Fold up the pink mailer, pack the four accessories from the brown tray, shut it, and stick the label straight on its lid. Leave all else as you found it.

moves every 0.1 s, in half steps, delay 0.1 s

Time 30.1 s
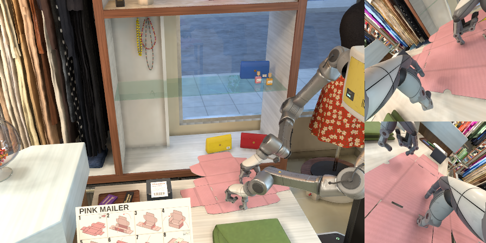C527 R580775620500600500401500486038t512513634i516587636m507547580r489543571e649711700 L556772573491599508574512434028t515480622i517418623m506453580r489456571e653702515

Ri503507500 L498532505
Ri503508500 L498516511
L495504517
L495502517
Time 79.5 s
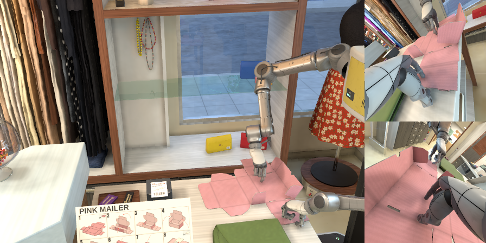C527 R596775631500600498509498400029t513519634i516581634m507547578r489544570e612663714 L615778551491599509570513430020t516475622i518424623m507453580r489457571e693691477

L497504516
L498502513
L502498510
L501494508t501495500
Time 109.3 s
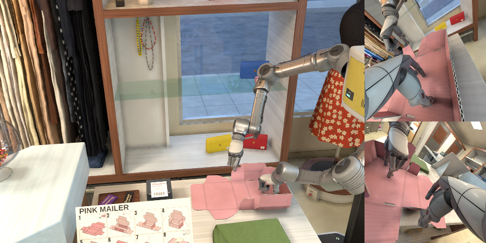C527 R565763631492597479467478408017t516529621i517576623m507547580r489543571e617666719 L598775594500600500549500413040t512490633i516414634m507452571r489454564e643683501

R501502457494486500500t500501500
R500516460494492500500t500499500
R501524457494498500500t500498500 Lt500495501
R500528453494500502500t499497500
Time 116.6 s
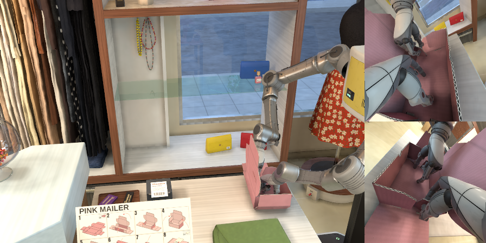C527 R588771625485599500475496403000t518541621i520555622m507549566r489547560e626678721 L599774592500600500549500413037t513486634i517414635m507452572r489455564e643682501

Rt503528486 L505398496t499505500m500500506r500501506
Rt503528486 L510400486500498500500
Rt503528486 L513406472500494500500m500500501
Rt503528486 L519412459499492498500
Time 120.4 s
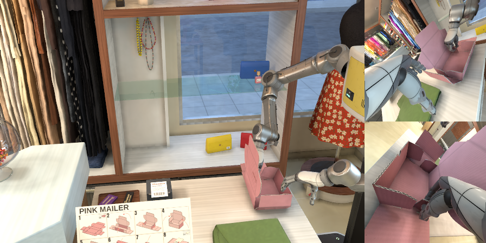C527 R588771625486599500475496403000t518541621i520554622m507549566r489547560e625677721 L615734542480597514580524445099t509507634i525391636m507392635r489390632e699659460

Rt503528486 L502540499t502490500i500510500m500505500r500511500
Rt503528486 L502540499t501497500i500503500m500505500r500504500
Rt503528486 L502538499t501497500i500503500m500504500r500504500
Rt503528486 L500538500t500496500i500501500m500501500r500503500
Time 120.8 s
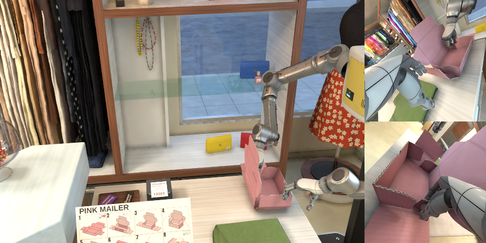C527 R588771625486599500475496403000t518541621i520554622m507549566r489547560e625677721 L615743541481597514580524445079t511497634i525401636m507402635r489401632e701666462

Rt503528486 L502540499t501484500i500508500m500502500
Rt503528486 L502538499t500499500i500501500r500501500
Rt503528486 L502538499t500495500i500502500m500504500
Rt503528486 L502530510501496504500t499506500i500498500m500501500
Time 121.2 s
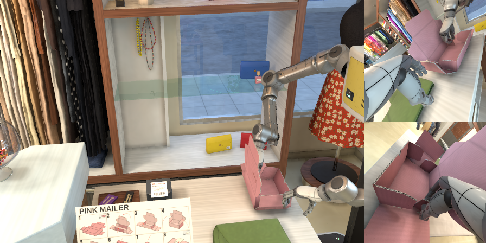C527 R588771625486599500475496403000t518541621i520554622m507549566r489547560e625677721 L615752541481597514580524445068t512489634i525406636m507404635r489404632e702673465

Rt503528486 L503514526502492506500
Rt503528486 L505502537503488508500m500499500e522548526
Rt503528486 L504500541503486508500m500499500
Rt503528486 L506496545503484508500
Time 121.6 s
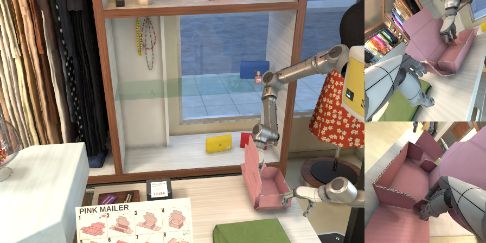C527 R588771625486599500475496403000t518541621i520554622m507549566r489547560e625677721 L616755547476596514583528451072t511493634i525405636m507405635r489404632e707683470

Rt503528486 L505490549505480509500
Rt503528486 L506488551503476509500
Rt503528486 L506488553503474509500
Rt503528486 L506492553503474509500
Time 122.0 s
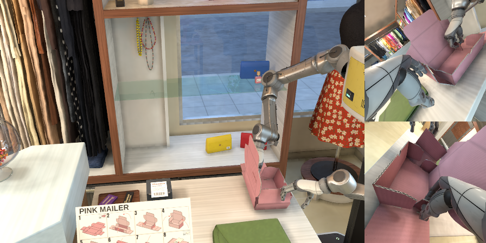C527 R588771625486599500475496403000t518541621i520554622m507549566r489547560e625677721 L616753557468594513587535466072t511493634i524405636m507404635r489404632e714696480

Rt503528486 L505496554502476510500i501499499
Rt503528486 L500498553502476510500e527562586
Rt503528486 L498504552502476510500e522558590
Rt503528486 L497508550502482510500e518546581
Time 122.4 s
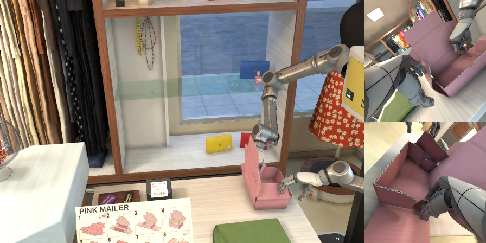C527 R588771625486599500475496403000t518541621i520554622m507549566r489547560e625677720 L616752568459591508590542484072t511493634i525405635m507404635r489404632e722711497

Rt503528486 L495510546501492508500
Rt503528486 L493514539501504508500
Rt503528486 L488516532501516508500
Rt503528486 L485516524501526502500i501500501
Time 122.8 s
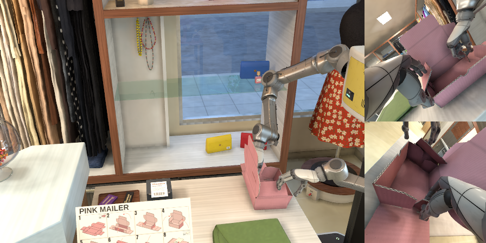C527 R588771625486599500475496403000t518541621i520554622m507549566r489547560e625677720 L615754578453588507587548487073t511493634i525404635m507404635r489404632e724718511

Rt503528486 L480514516499532496500
Rt503528486 L478510510497532492500
Rt503528486 L484510510496532489500i500501500r500501500
Rt503528486 L491510510495532485500t500495500i499503500m500502500r500504500e403454433
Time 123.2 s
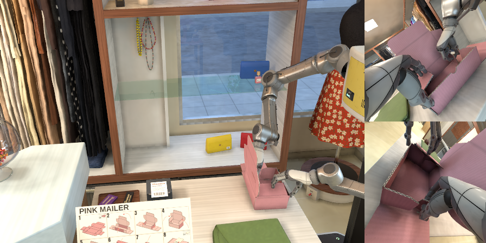C527 R588771625486599500475496403000t518541621i520554622m507549566r489547560e625677720 L611757582458589516583545467074t511494634i525403636m507404635r489404632e714715503

Rt503528486 L495510508493532481500t500490500i499506500m500503500r500505500
Rt503528486 L496512506490526478500t500488500i500506500m500504500
Rt503528486 L496516506484520474500t500493500i500503500m500502500
Rt503528486 L496518506481514471500t500495500i500503500m500505500r500505500
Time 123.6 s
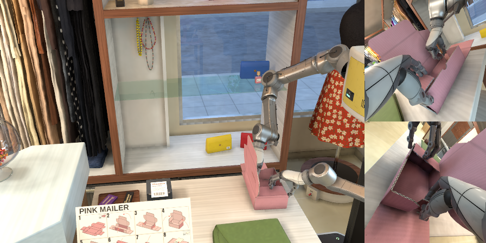C527 R588771625486599500475496403000t518541621i520554622m507549566r489547560e625677720 L610760583474595517579531448063t512487634i525409636m506406635r489408632e693705491

Rt503528486 L495520504481512471500t500498500i500503500m500505500r500506500
Rt503528486 L499522496479514471500t500499500i500502500
Rt503528486 L502522487478518474500t499500500m500501500
Rt503528486 L503520480482522479500i500499500
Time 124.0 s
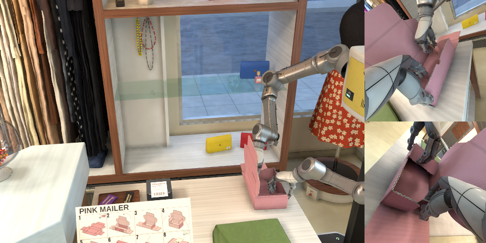C527 R588771625486599500475496403000t518541621i520554622m507549566r489547560e625677721 L610764583495600504577507436058t513486634i525412636m506411635r489412632e671694488

Rt503528486 L503516478485526482500t499502500
Rt503528486 L500514477489530487500i500498500r500501500
Rt503528486 L494510477493534492500
Rt503528486 L493506479496526495500t499504500i500495500m500495500r500495500
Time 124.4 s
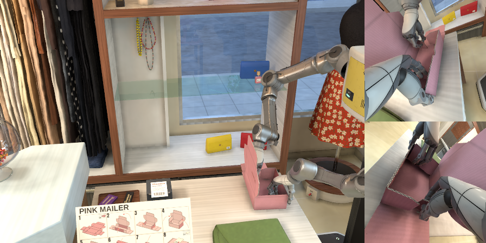C527 R588771625486599500475496403000t518541621i520554622m507549566r489547560e625677721 L611768578504600494562492422061t512488634i525410636m506411635r489412632e657683487

Rt503528486 Lt500503500i500497500m500496501r499494500
Rt503528486 L501500496499502498500t499505499i500496500m500494500r499491499
Rt503528486 Lr499493499
Rt503528486 L500500500i500498500r499495500
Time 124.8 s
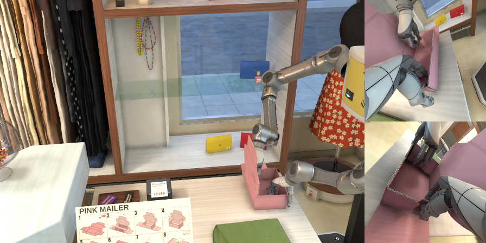C527 R588771625486599500475496403000t518541621i520554622m507549566r489547560e625677721 L610768576505600492555491417070t512492634i525406636m506406635r489404631e652677487

R500500500500500500500t503528486 L500500500500500500500t500501500
Rt503528486
Rt503528486 Lr499501500
Rt503528485 Lr499502500
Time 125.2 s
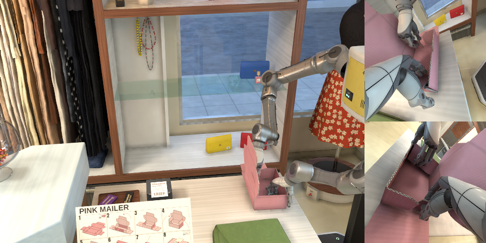C527 R588770625486599500475496403000t518541622i520554622m507549567r489547560e625677721 L610768576505600492555491417073t511494634i525405636m506404635r488400631e652676487

Rt503528485 Lr500503500
Rt503528485
Rt503528485 Lr500504501
R504508501t503528485 Lr500504501
R507516502t503528485 L503500497r500505501
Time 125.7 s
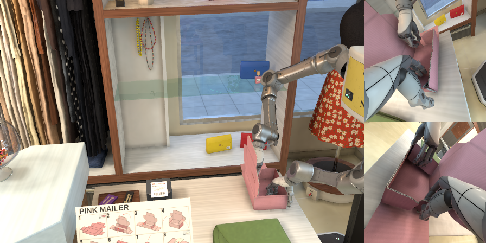C527 R588770625486599500475496403000t518541622i520554622m507549567r489547560e625677721 L610768576505600492554491417073t511494634i525405636m506404635r488401631e652676487

R508518504499498498500t503528486 L503500497497498499500r500505500
Rt503528486
R507518502499500498500t503528486 L499502498500500500500r500506500
Rt503528486
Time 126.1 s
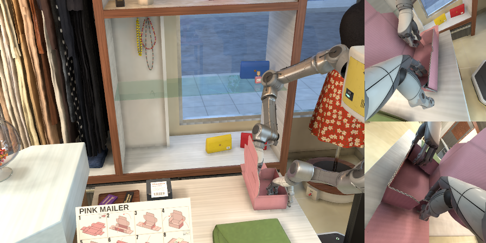C527 R588771625485599499476496403000t518541621i520554622m507549566r489547560e625677721 L610768576506599491555490417073t511494634i525405636m506404635r488402631e652676487

Rt503528486 Lr500505500
Rt503528486 Lt500498500m500501500r500503500
Rt503528486 L497500499498504501500t501495500i500503500m500504500r500501500
Rt503528486 L495500498498512505500t501494500i500504500m500505500r501500500
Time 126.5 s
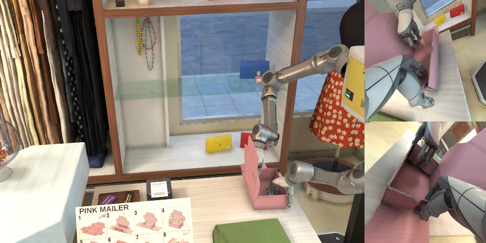C527 R588771625485599499475496403000t518541621i520554622m507549566r489547560e625677721 L610768576505600492554490417072t511493634i525405636m506405635r489403631e652676487

Rt503528486 L493500498498516507500t501495500i500504500m500505500r499500500
Rt503528486 L491500499498518507500t501495500i500504500m501500500r499500500
Rt503528486 L489500500498518505500t501496500i500505500m500499500
Rt503528486 L491500499498516505500t501496500
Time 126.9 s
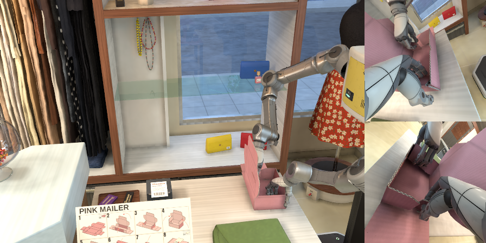C527 R588771625485599499475496403000t518541621i520554622m507549566r489547560e625677721 L608768576499599490544491410061t513486634i525410636m507408635r488403631e649674487

Rt503528486 L491500499498516507500t501497500i500505500
Rt503528486 L493500498498518507500t501497500i500505500
Rt503528486 L491500499498518505500t500497500i500499500
Rt503528486 L490500497498516505500i500499499
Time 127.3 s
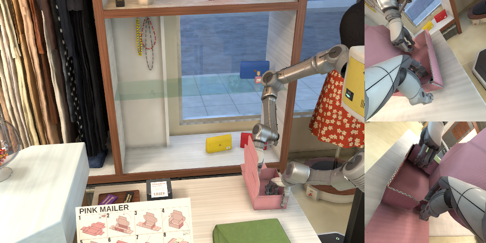C527 R588771625485599499475496403000t518541621i520554622m507549566r489547560e625677721 L605769576492599489532492405055t513482634i525415636m507407635r488403631e646671488

Rt503528486 L490500497498516507500t500497500
Rt503528486 L490500497498518507500
Rt503528486 L491500499498518507500t500498500
Rt503528486 L491500499496518508500t500498500
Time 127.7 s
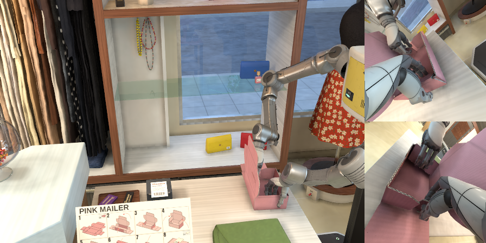C527 R588771625485599499475496403000t518541621i520554622m507549566r489547560e625677721 L603769575486598489519492402054t514479634i525412635m507407635r488403631e642667490

Rt503528486 L490502497498516507500
Rt503528486 L490502497499514509500t500498500
Rt503528486 L493502498501510508500
Rt503528486 L497502497503504509500i500500501
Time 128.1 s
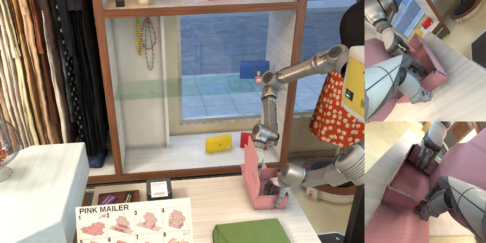C527 R588771625485599499475496403000t518541621i520554622m507549566r489547560e625677721 L600769575478597490508491401052t514477634i525412635m507407635r488403631e640665491

Rt503528486 L494502496503502509500t500499500
Rt503528486 L494504496503502509500
Rt503528486 L494504496504500511500t500499500i499500500
Rt503528486 L496504495504500511500t500499500
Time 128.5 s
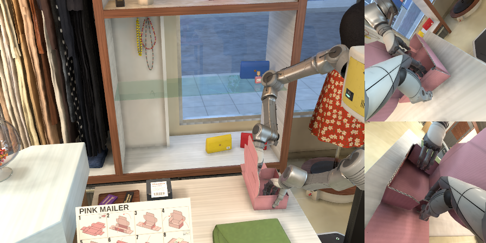C527 R588771625485599499475496403000t518541621i520554622m507549566r489547560e625677721 L599770574471596493506495400052t514477634i525410636m507407635r488403631e643669489

Rt503528486 L495502498503502509500
Rt503528486 L495502498503502509500t500499500i500501500
Rt503528486 L497504497504500511500t499500500i500502500m500501500
Rt503528486 L494502496504500511500t500496499i500504500m500502500r500501500
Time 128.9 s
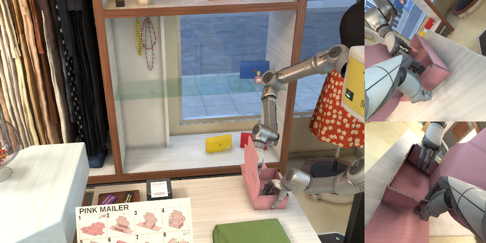C527 R588771625485599499475496403000t518541621i520554622m507549566r489547560e625677721 L597770574464593496506498400052t514476634i525409635m507407635r488403631e649673487

Rt503528486 L494502496504502511500t500496499
Rt503528486 L495504498504502511500t500496500i500505500m500502500
Rt503528486 L495504498503502509500t499498500r500501500
Rt503528486 L494504496503502509500t499498500i499505500m500502500
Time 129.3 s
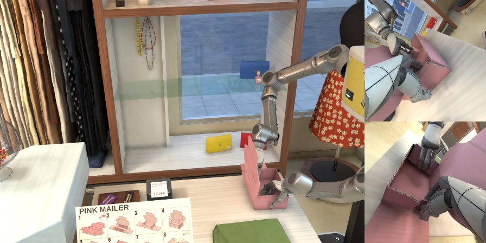C527 R588771625485599499475496403000t518541621i520554622m507549566r489547560e625677721 L596771574457590500505502400046t515472633i525410635m506409635r488404631e655679486

Rt503528486 L494504496502500512500t500498500i499505500m500502500
Rt503528486 L496504495502500512500t499498500m500502500r500501500
Rt503528486 L494504496503502509500t499498500i500505500m500502500
Rt503528486 L494504496503502509500t499499500i500506500
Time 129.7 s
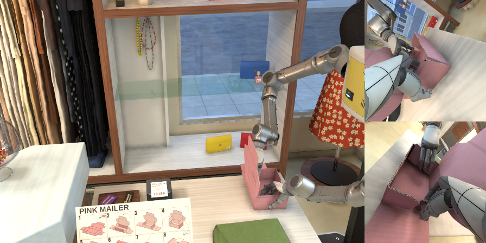C527 R588771625485599499475496403000t518541621i520554622m507549566r489547560e625677721 L595771573451587502503505400043t515470633i525411636m506411635r488405631e661684485

Rt503528486 L495502498503500508500t499499500m500502500r500501500
Rt503528486 L497502499t499499500i499507500
Rt503528486 Lt500497499
Rt503528486 Lt500496499i499508500m500502500r500501500
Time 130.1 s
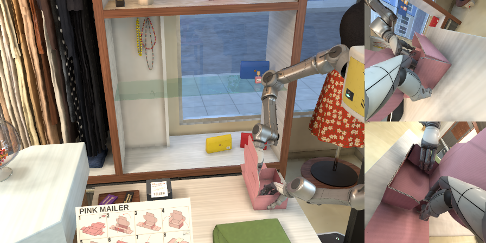C527 R588771625485599499475496403000t518541621i520554622m507549566r489547560e625677721 L594771573447585504502507400040t515469633i526412636m506413635r488406631e665687485

Rt503528486 Lt500495499i499508499r500502500
Rt503528486 Lt500496499i499509499m500502499
Rt503528486 Lt500495499i499510499m500503500r500502500
Rt503528486 Lt500495499i499510499m500503500r500502500
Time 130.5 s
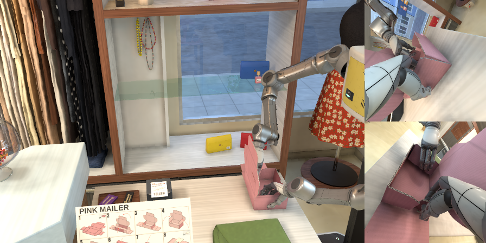C527 R588771625485599499475496403000t518541621i520554622m507549566r489547560e625677721 L594771573447585504502507400033t516464632i525414635m506416635r488407631e665687486

Rt503528486 Lt500494499i499511499r500502500
Rt503528486 Lt500493498i499512498m500503499r500502500
Rt503528486 Lt500492497i499513498m500503499r500503500
Rt503528486 Lt500491497i499514498m500503499
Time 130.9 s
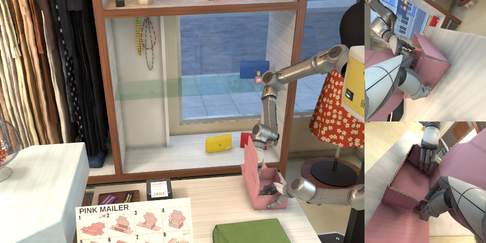C527 R588771625485599499475496403000t518541621i520554622m507549566r489547560e625677721 L594771573447585504502507400029t517462632i525415635m506418635r488410631e665687486

Rt503528486 Lt500490497r500503500
Rt503528486 Lt500489497i498514498m500503500r500503500
Rt503528486 Lt500488496i498515498r500503500
Rt503528486 Lt500487495m500504499r500503500
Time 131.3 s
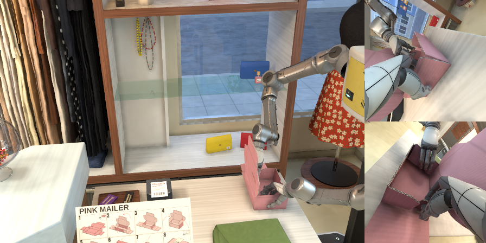C527 R588771625485599499475496403000t518541621i520554622m507549566r489547560e625677721 L594771573447585504502506400027t517461632i525416635m506419635r488414631e665687486

Rt503528486 Lt500485495i498516497m500504499r500503500
Rt503528486 Lt500485495m500504499r500504500
Rt503528486 Lt499491497i499512498m500502500
Rt503528486 Lt499492497i499512498r500503500
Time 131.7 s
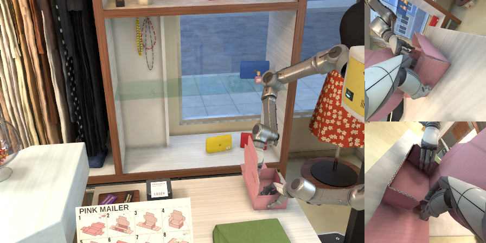C527 R588771625485599499475496403000t518541621i520554622m507549566r489547560e625677721 L594772573447585504502506400025t517460632i525418635m506420635r488418631e665687486

Rt503528486 Lt499491497i499513498m500503500r500503500
Rt503528486 Lt499490497
Rt503528486 Lt499490497i499512498r500503499
Rt503528486 Lt500488496i499513498m500503499r500503499
Rt503528486 Lt500488496
Rt503528486 Lt499490496i499512498m500502499r500501500
Rt503528486 Lt499489496
Rt503528486 Lt499489497r500501500
Rt503528486 Lt499489497i498513498
Rt503528486 Lt499489497
Rt503528486 Lt499489496m500503500r500501500
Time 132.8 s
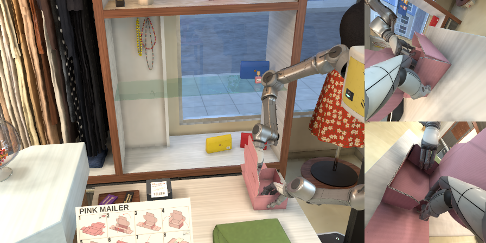C527 R588771625485599499475496403000t518541621i520554622m507549566r489547560e625677721 L594771573447585504503506400025t517461633i525418636m507421635r489425630e665687486

Rt503528486 Lt499489496
Rt503528486 Lt499489496
Rt503528486 Lt499489496m500503499
Rt503528486 Lt499488496
Rt503528486 Lt499488496
Rt503528486 Lt499488496
Rt503528486 Lt499489496
Rt503528486 Lt499489496
Rt503528486 Lt499488496
Rt503528486 Lt499488496
Rt503528486 Lt499489496
Rt503528486 Lt499489496i499513498
Rt503528486 Lt499489496
Rt503528486 Lt499488496r500501500
Rt503528486 Lt499488496
Rt503528486 Lt499488496
Rt503528486 Lt499488496
Rt503528486 Lt499488496
Rt503528486 Lt499488496
Rt503528486 Lt499488496
Rt503528486 Lt499488496
Rt503528486 Lt499488496
Rt503528486 Lt499488496
Rt503528486 Lt499488496
Rt503528486 L499500498t499488496
Rt503528486 Lt498488496
Rt503528486 Lt498488496
Rt503528486 Lt499486495i499515497m500503499r500501500
